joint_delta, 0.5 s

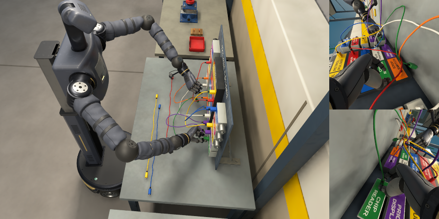R joints 71 49 -111 83 -88 -13 93, 662 -224 75, 90 -6 -44, 4 100 -6, 3, tips 18 35 124, 16 62 126, 6 45 63, -10 43 56, -22 42 51. L joints 83 37 -112 87 5 -4 16, 663 82 138, 82 -8 -57, 9 100 0, 13, tips 16 -27 125, 15 -66 126, 6 -43 69, -10 -41 61, -22 -40 56. Torso joints 743. Base. Camera 435 -960 1260, 0 62 -78, 100 -1 0

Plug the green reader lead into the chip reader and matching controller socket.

R506486493470459495554497t502535483i507464481m500500500r499500500l500500500 L498493500489501504501499t500500500i500500500m500501504r500500503l500500504 B500500500
